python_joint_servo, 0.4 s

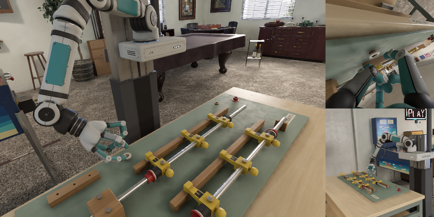R joints 67 69 78 47 71 -149, 419 -398 55, 50 61 -62, 40 47 79, 39, tips 0 28 99, 27 -9 146, 16 22 109, -16 22 108, -27 -9 147. Torso joints 771. Base. Camera 865 -600 452, -67 58 -47, 67 74 -6
arm.servo_j([1.170, 1.200, 1.365, 0.827, 1.242, -2.599])
arm.gripper.move(0.039)
arm.move_thumb(0.000, 0.028, 0.099)
arm.move_index(0.027, -0.009, 0.146)
arm.move_middle(0.016, 0.022, 0.109)
arm.move_ring(-0.016, 0.022, 0.108)
arm.move_little(-0.027, -0.009, 0.147)
torso.move(0.771)
base.move(0.000, 0.000, 0.000)

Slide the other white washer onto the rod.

arm.servo_j([1.169, 1.248, 1.328, 0.831, 1.233, -2.609])
arm.move_thumb(0.000, 0.028, 0.100)
arm.move_middle(0.016, 0.023, 0.109)
